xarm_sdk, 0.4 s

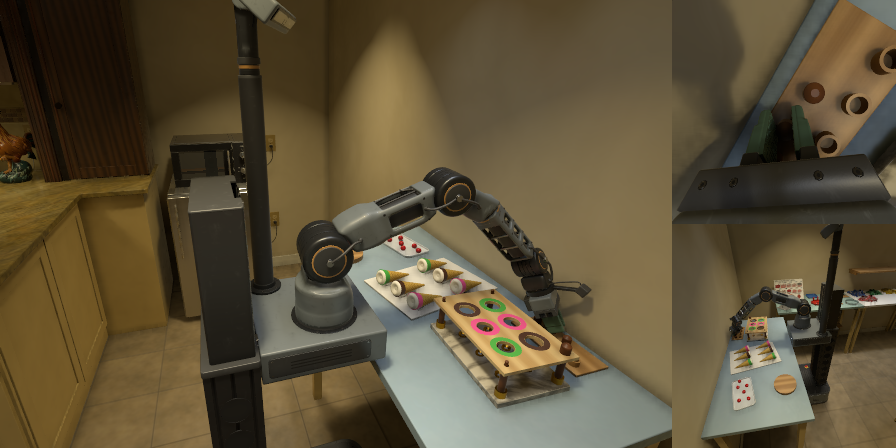R 674 -113 891, 33 -38 -87, -76 -65 -1, 21. Base. Camera -158 -756 1522, 29 88 -37, 95 -31 1
arm.set_servo_cartesian([674.4, -113.2, 891.3, -179.6, -30.1, -49.8])
arm.set_gripper_position(185)
base.move(0.0, 0.0, 0.0)

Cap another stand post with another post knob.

arm.set_servo_cartesian([666.5, -108.0, 957.8, -179.6, -30.2, -49.3])
arm.set_gripper_position(0)
